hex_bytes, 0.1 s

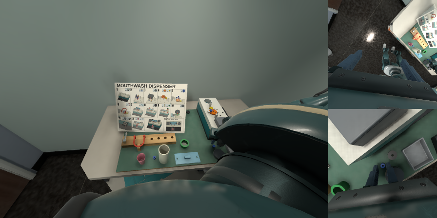R 297 564 336, 7 98 19, 93 0 -36, 23. L -436 0 54, 0 100 0, 82 0 57, 110. Base. Head -35 42. Camera 620, 0 67 74, 100 0 0

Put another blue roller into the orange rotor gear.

7E7801866800800800CB0800800800800800800000800800800800800
